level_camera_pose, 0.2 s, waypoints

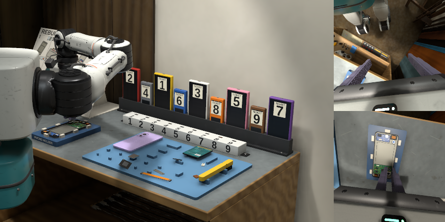R -317 584 1754, 0 100 0, -79 0 62, 14. L -620 459 1490, 0 100 0, -100 0 -3, 128. Camera 639, 0 31 95, 100 -1 0
R421646688500600500421500562014 L345615623500600500400500497128

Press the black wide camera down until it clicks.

R421646688500600500421500562000
